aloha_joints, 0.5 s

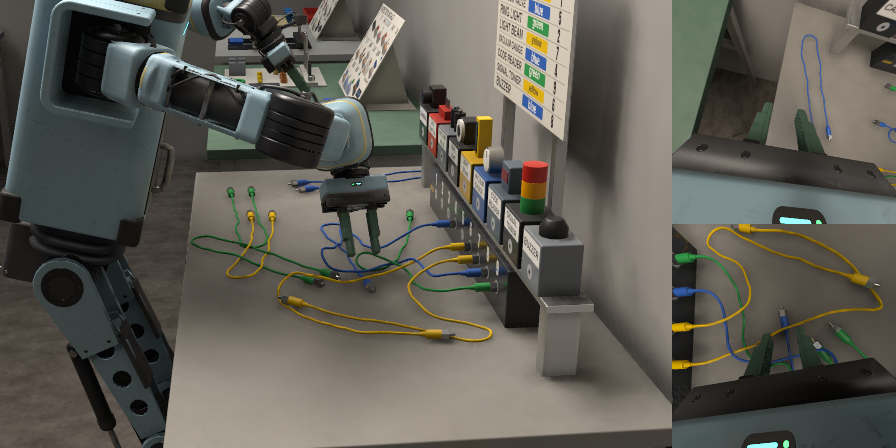R joints 91 36 -100 110 -121 109 155, 425 -260 61, 10 -56 -82, -98 -18 0, 33. L joints 114 102 -101 141 -116 65 45, 366 417 196, 57 1 -82, 2 -100 0, 33. Torso joints 488. Base. Camera 247 -1784 649, 8 94 -33, 100 -9 0
[1.987, 1.780, -1.761, 2.455, -2.030, 1.127, 0.791, 0.30, 1.597, 0.636, -1.749, 1.918, -2.106, 1.896, 2.713, 0.30, 0.488, 0.000, 0.000, 0.000]

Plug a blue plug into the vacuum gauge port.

[1.988, 1.780, -1.760, 2.456, -2.030, 1.127, 0.791, 0.30, 1.568, 0.634, -1.768, 1.888, -2.134, 1.864, 2.723, 0.30, 0.487, 0.000, 0.000, 0.000]
